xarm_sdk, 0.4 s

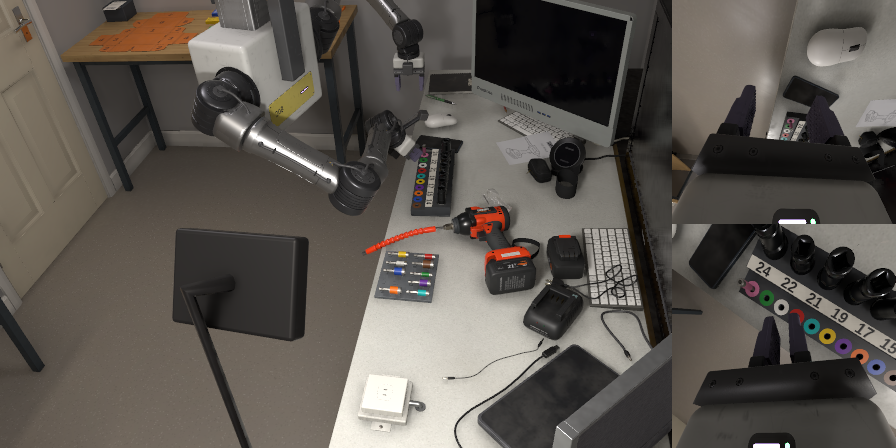R 322 234 89, 28 55 -79, 85 -52 -6, 15. L 199 489 170, 0 0 -100, 95 32 0, 64. Base. Camera 993 -1182 1091, -45 64 -62, 86 49 -12
right.set_servo_cartesian([322.3, 234.4, 88.9, -175.3, -38.0, 55.8])
right.set_gripper_position(131)
left.set_servo_cartesian([199.0, 489.4, 169.8, -180.0, 0.0, 108.4])
left.set_gripper_position(576)
base.move(0.0, 0.0, 0.0)

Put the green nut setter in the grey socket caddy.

right.set_servo_cartesian([365.6, 153.9, 86.9, -171.6, -22.4, 47.3])
left.set_servo_cartesian([199.2, 489.1, 169.8, -180.0, 0.0, 108.4])
base.move(0.0, 0.1, 0.0)
